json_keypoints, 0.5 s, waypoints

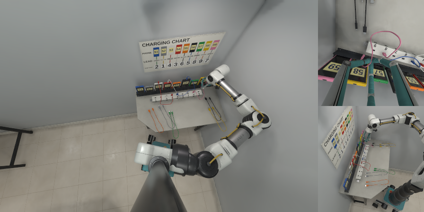R 666 -277 127, 16 12 -98, -13 99 10, 0, tips 0 -5 201, 4 3 201, -4 3 201. Base. Camera 38 2 1080, 35 8 -93, 20 -98 -1
{"arm": {"points": [646.2, -291.2, 244.5, 667.3, -286.5, 126.0, 664.7, -266.8, 128.1], "thumb": [0.0, -4.6, 200.7], "index": [4.4, 3.2, 201.5], "middle": [-3.9, 3.1, 201.0]}, "base": [0.0, 0.0, 0.000]}

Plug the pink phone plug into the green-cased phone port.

{"arm": {"points": [635.9, -275.5, 240.6, 657.3, -272.1, 121.7, 649.4, -244.2, 124.6], "thumb": [0.0, 7.8, 196.2], "index": [-11.1, -6.3, 194.7], "middle": [10.8, -6.4, 194.4]}, "base": [0.0, 0.1, 0.000]}
